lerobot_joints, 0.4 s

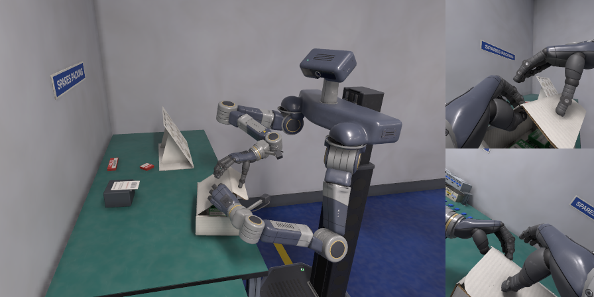R joints 9 97 -99 123 23 -94 112, 436 57 1022, 50 21 -84, 84 10 53, 91, tips 17 -7 124, 21 99 125, 4 100 126, -12 100 121, -28 100 105. L joints 50 25 -45 90 108 -73 -37, 466 73 984, -8 -91 -41, -62 37 -70, 4, tips 12 -33 124, 21 -51 123, 5 -53 122, -12 -53 121, -27 -56 109. Torso joints 532. Base. Camera 679 1019 1552, -20 -90 -38, -98 21 1
{"right_j1.pos": 8.9, "right_j2.pos": 97.5, "right_j3.pos": -99.1, "right_j4.pos": 122.7, "right_j5.pos": 23.2, "right_j6.pos": -94.2, "right_j7.pos": 111.7, "right_grip.pos": 95, "right_thumb_x.pos": 17.3, "right_thumb_y.pos": -6.8, "right_thumb_z.pos": 124.4, "right_index_x.pos": 20.6, "right_index_y.pos": 99.5, "right_index_z.pos": 125.0, "right_middle_x.pos": 3.6, "right_middle_y.pos": 99.5, "right_middle_z.pos": 125.5, "right_ring_x.pos": -12.5, "right_ring_y.pos": 99.7, "right_ring_z.pos": 121.5, "right_little_x.pos": -27.6, "right_little_y.pos": 99.5, "right_little_z.pos": 104.9, "left_j1.pos": 49.5, "left_j2.pos": 24.6, "left_j3.pos": -45.5, "left_j4.pos": 90.4, "left_j5.pos": 108.5, "left_j6.pos": -72.5, "left_j7.pos": -37.2, "left_grip.pos": 4, "left_thumb_x.pos": 12.0, "left_thumb_y.pos": -33.4, "left_thumb_z.pos": 124.1, "left_index_x.pos": 20.9, "left_index_y.pos": -51.5, "left_index_z.pos": 123.0, "left_middle_x.pos": 5.1, "left_middle_y.pos": -53.1, "left_middle_z.pos": 121.8, "left_ring_x.pos": -12.3, "left_ring_y.pos": -52.8, "left_ring_z.pos": 121.0, "left_little_x.pos": -27.3, "left_little_y.pos": -55.6, "left_little_z.pos": 109.1, "t1.pos": 532.3, "forward.pos": 0.0, "left.pos": 0.0, "turn_left.pos": 0.0}

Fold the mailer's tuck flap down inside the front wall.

{"right_j1.pos": 10.6, "right_j2.pos": 96.1, "right_j3.pos": -103.5, "right_j4.pos": 118.6, "right_j5.pos": 18.7, "right_j6.pos": -88.6, "right_j7.pos": 112.0, "right_grip.pos": 95, "right_thumb_x.pos": 12.6, "right_thumb_y.pos": -7.0, "right_thumb_z.pos": 124.1, "right_index_x.pos": 21.4, "right_index_y.pos": 99.1, "right_index_z.pos": 125.2, "right_middle_x.pos": 3.6, "right_middle_y.pos": 99.4, "right_middle_z.pos": 125.5, "right_ring_x.pos": -12.5, "right_ring_y.pos": 99.5, "right_ring_z.pos": 121.5, "right_little_x.pos": -27.6, "right_little_y.pos": 99.6, "right_little_z.pos": 105.1, "left_j1.pos": 49.7, "left_j2.pos": 25.1, "left_j3.pos": -45.4, "left_j4.pos": 90.9, "left_j5.pos": 108.4, "left_j6.pos": -72.5, "left_j7.pos": -36.1, "left_grip.pos": 0, "left_thumb_x.pos": 14.6, "left_thumb_y.pos": -71.0, "left_thumb_z.pos": 105.5, "left_index_x.pos": 20.4, "left_index_y.pos": -42.5, "left_index_z.pos": 119.0, "left_middle_x.pos": 5.0, "left_middle_y.pos": -44.6, "left_middle_z.pos": 116.9, "left_ring_x.pos": -11.2, "left_ring_y.pos": -45.2, "left_ring_z.pos": 117.5, "left_little_x.pos": -27.3, "left_little_y.pos": -55.6, "left_little_z.pos": 109.1, "t1.pos": 530.6, "forward.pos": 0.1, "left.pos": 0.0, "turn_left.pos": 0.0}
